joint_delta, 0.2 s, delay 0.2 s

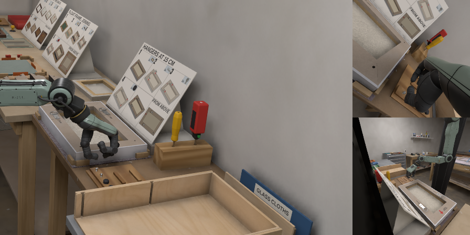R joints 44 -13 109 10 -58 -32, 404 -264 45, -3 -18 -98, 95 -31 3, 5, tips 22 39 129, 24 74 130, 8 53 89, -14 48 79. Torso joints 830. Camera -582 -1372 783, 72 60 -36, 67 -73 12

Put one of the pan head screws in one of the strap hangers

R520490503508503473499t500499500i500500500m500500500r500500500
